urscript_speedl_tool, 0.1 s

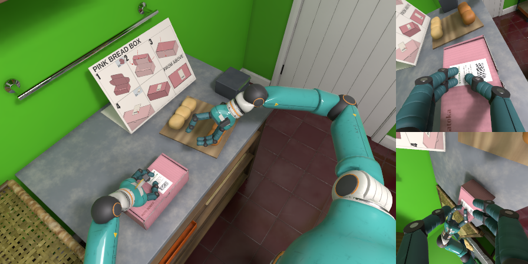R -7 751 563, -78 60 -19, 63 75 -23, 40, tips 0 -29 145, 12 28 147, -12 28 146. L -149 827 432, 33 65 69, 68 34 -65, 11, tips 0 14 145, 12 -14 147, -12 -15 147. Base. Camera 916, 0 79 61, 100 0 0

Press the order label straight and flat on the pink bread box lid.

speedl(in_tool([0.000, 0.000, 0.000, 0.00, 0.00, 0.00]), a=5) # right
rq_move(174) # right
set_thumb([0.000, 0.000, 0.000]) # right
set_index([0.000, 0.000, 0.000]) # right
set_middle([0.000, 0.000, 0.000]) # right
speedl(in_tool([0.000, 0.000, 0.000, 0.00, 0.00, 0.00]), a=5) # left
rq_move(223) # left
set_thumb([0.000, 0.000, 0.000]) # left
set_index([0.000, 0.000, 0.000]) # left
set_middle([0.000, 0.000, 0.000]) # left
set_base([0.000, 0.000, 0.00])
